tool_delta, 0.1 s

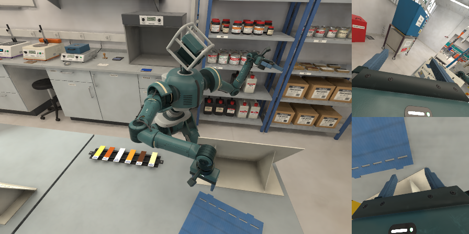R 132 674 463, 7 99 12, -87 0 49, 73. L 631 357 1074, 40 7 -91, -87 -27 -40, 110. Base. Camera 751, 1 57 82, 100 -2 0

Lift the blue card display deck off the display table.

R487465505500500501475 L500500500 B500500500
